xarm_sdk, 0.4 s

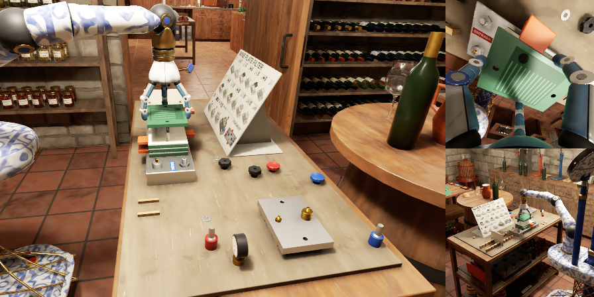R 639 -78 159, 0 1 -100, -1 -100 -1, 120, tips 0 -68 148, 60 33 147, -59 33 147. Base. Camera 594 -962 479, 22 87 -45, 97 -23 4
arm.set_servo_cartesian([639.0, -78.3, 158.9, -179.2, 0.1, -0.8])
arm.set_gripper_position(718)
arm.move_thumb(0.0, -67.7, 148.4)
arm.move_index(60.0, 32.8, 147.4)
arm.move_middle(-59.3, 33.1, 147.2)
base.move(0.0, 0.0, 0.0)

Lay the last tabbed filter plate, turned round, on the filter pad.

arm.set_servo_cartesian([639.2, -77.7, 149.6, -179.5, 0.5, -0.8])
arm.set_gripper_position(631)
arm.move_thumb(0.0, -43.3, 149.4)
arm.move_index(16.0, 14.8, 144.4)
arm.move_middle(-16.3, 15.1, 144.2)
base.move(-0.2, -0.1, 0.0)
